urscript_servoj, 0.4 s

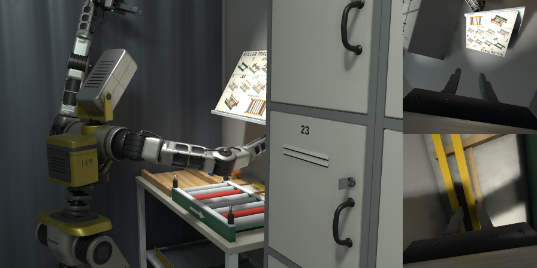R joints 70 51 -51 54 -130 98 109, 526 -543 49, 2 -28 -96, -89 43 -14, 32. L joints 168 -7 129 19 111 102 162, 312 44 757, 40 -87 -28, 88 45 -13, 41. Torso joints 357. Camera -979 -1347 551, 76 63 -16, 63 -77 -1
servoj([1.2201, 0.8968, -0.8861, 0.9363, -2.2763, 1.7123, 1.9109]) # right
rq_move(181) # right
servoj([2.9365, -0.1264, 2.2491, 0.3385, 1.9432, 1.7869, 2.8302]) # left
rq_move(161) # left
set_torso([0.357])

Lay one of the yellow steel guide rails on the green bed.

servoj([1.1743, 0.8916, -0.8889, 0.9273, -2.2715, 1.6619, 1.9232]) # right
servoj([2.9367, -0.1266, 2.2492, 0.3395, 1.9432, 1.7872, 2.8296]) # left
